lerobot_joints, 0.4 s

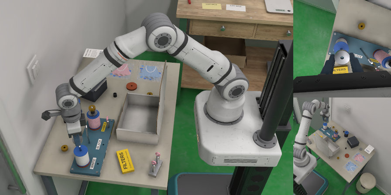R joints -16 42 86 0 53 1, 641 170 169, -1 0 -100, 27 -96 0, 38. Torso joints 596. Base. Camera 361 985 1182, 1 -72 -70, -100 -2 0
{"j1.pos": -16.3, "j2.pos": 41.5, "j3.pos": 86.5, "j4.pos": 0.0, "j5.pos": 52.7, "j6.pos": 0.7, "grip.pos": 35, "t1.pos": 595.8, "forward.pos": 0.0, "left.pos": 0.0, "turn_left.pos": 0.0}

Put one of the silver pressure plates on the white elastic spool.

{"j1.pos": -16.5, "j2.pos": 42.5, "j3.pos": 87.3, "j4.pos": 0.1, "j5.pos": 50.9, "j6.pos": 0.8, "grip.pos": 27, "t1.pos": 595.8, "forward.pos": -0.1, "left.pos": 0.0, "turn_left.pos": 0.0}
